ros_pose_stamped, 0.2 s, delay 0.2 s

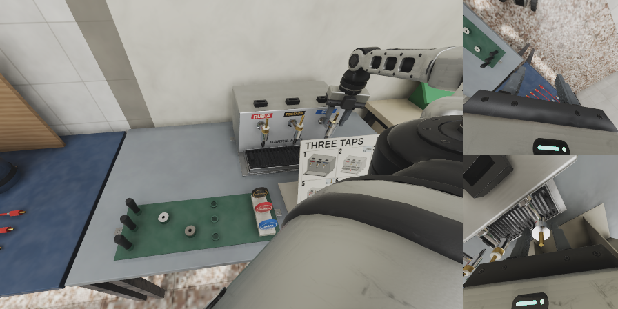R 256 -683 944, 0 0 -100, -81 -59 0, 42. L 320 330 1159, 1 0 -100, 0 100 0, 61. Base. Head -42 47. Camera 100 -53 1344, 51 -45 -73, -66 -75 0
right_pose: {position: {x: 0.2559, y: -0.6833, z: 0.9439}, orientation: {x: 0.892, y: -0.453, z: -0.001, w: 0.002}}
right_gripper: {position: 0.0417}
left_pose: {position: {x: 0.3202, y: 0.3295, z: 1.1589}, orientation: {x: 0.002, y: 1.000, z: -0.001, w: 0.003}}
left_gripper: {position: 0.0609}
base: {forward: 0.0000, left: 0.0000, turn_left: 0.000}
head: {pan: -0.726, tilt: 0.821}

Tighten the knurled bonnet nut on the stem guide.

right_pose: {position: {x: 0.2558, y: -0.6834, z: 0.9439}, orientation: {x: 0.880, y: -0.476, z: -0.001, w: 0.002}}
right_gripper: {position: 0.0000}
left_pose: {position: {x: 0.3201, y: 0.3295, z: 1.1588}, orientation: {x: 0.002, y: 1.000, z: 0.000, w: 0.003}}
head: {pan: -0.723, tilt: 0.821}
